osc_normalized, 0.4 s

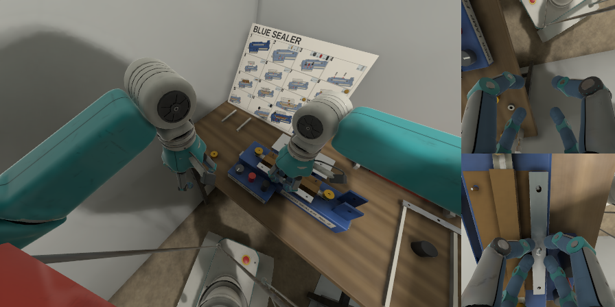R 368 -51 67, -4 -1 -100, -42 91 1, 20, tips 0 -14 122, 19 0 123, 0 19 123, -16 0 123. L 277 171 122, -1 1 -100, -97 -24 0, 48, tips 0 31 123, 31 0 123, 0 -31 123, -31 0 123. Base. Head 20 55. Camera 143 25 455, 54 20 -82, 34 -94 0

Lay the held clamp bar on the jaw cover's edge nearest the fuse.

[0.002, 0.000, 0.010, 0.000, 0.000, 0.000, 0.69, 0.000, -0.079, 0.026, 0.080, 0.000, 0.033, 0.000, 0.081, 0.033, -0.091, 0.000, 0.033, 0.000, 0.000, 0.000, 0.000, 0.000, 0.000, 0.23, 0.000, 0.000, 0.000, 0.000, 0.000, 0.000, 0.000, 0.000, 0.000, 0.000, 0.000, 0.000, 0.000, 0.000, 0.000, 0.000, 0.000]
